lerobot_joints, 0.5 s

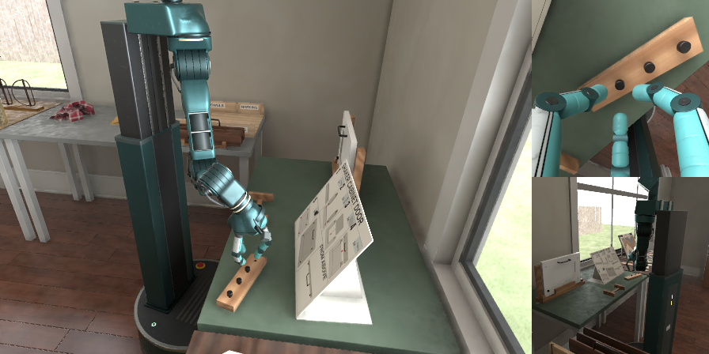R joints 52 23 98 40 -105 121, 396 -297 87, 0 1 -100, -92 -39 0, 34, tips 0 -26 152, 22 13 153, -22 13 152. Torso joints 656. Base. Camera 688 -969 712, -30 83 -47, 94 35 2
{"j1.pos": 52.4, "j2.pos": 23.5, "j3.pos": 97.7, "j4.pos": 40.2, "j5.pos": -105.0, "j6.pos": 121.4, "grip.pos": 23, "thumb_x.pos": 0.0, "thumb_y.pos": -25.5, "thumb_z.pos": 152.3, "index_x.pos": 21.7, "index_y.pos": 12.5, "index_z.pos": 152.8, "middle_x.pos": -21.9, "middle_y.pos": 12.6, "middle_z.pos": 152.5, "t1.pos": 656.4, "forward.pos": 0.0, "left.pos": 0.0, "turn_left.pos": 0.0}

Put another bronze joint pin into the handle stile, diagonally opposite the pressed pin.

{"j1.pos": 52.4, "j2.pos": 22.4, "j3.pos": 95.4, "j4.pos": 39.3, "j5.pos": -102.2, "j6.pos": 119.0, "grip.pos": 23, "thumb_x.pos": 0.0, "thumb_y.pos": -25.4, "thumb_z.pos": 152.3, "index_x.pos": 22.0, "index_y.pos": 12.6, "index_z.pos": 152.3, "middle_x.pos": -22.4, "middle_y.pos": 13.0, "middle_z.pos": 152.5, "t1.pos": 656.4, "forward.pos": 0.1, "left.pos": 0.0, "turn_left.pos": 0.0}
